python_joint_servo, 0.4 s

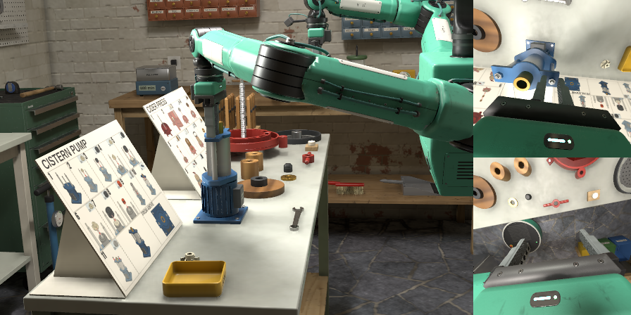R joints 7 115 9 101 -62 100 -167, 431 -546 321, 0 0 -100, 0 -100 0, 110. L joints 108 22 -94 81 -74 95 -124, 641 74 232, 0 0 -100, 6 100 0, 23. Torso joints 578. Base. Camera 294 1576 521, 19 -96 -23, -98 -18 -4
right.servo_j([0.115, 2.004, 0.154, 1.755, -1.089, 1.742, -2.907])
right.gripper.move(0.110)
left.servo_j([1.883, 0.386, -1.641, 1.414, -1.296, 1.658, -2.173])
left.gripper.move(0.023)
torso.move(0.578)
base.move(0.000, 0.000, 0.000)

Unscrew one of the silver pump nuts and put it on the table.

left.servo_j([1.880, 0.384, -1.636, 1.412, -1.298, 1.664, -2.231])
left.gripper.move(0.000)
